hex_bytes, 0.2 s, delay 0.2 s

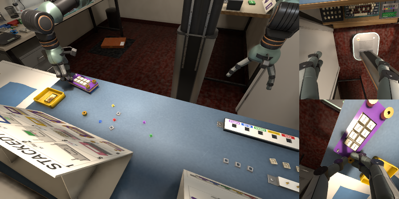R -383 424 532, 0 100 -1, 13 -1 -99, 6, tips 0 -11 145, 12 11 146, -12 13 147. L 389 409 466, 0 100 1, -87 -1 49, 126, tips 0 75 145, 12 -74 147, -12 -74 147. Base. Camera 471, -2 75 67, 100 3 0

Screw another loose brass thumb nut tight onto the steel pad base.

8098037FF806815D59FFF800800800800800800800800800800800800800800800000800800800800800800800800800800800800
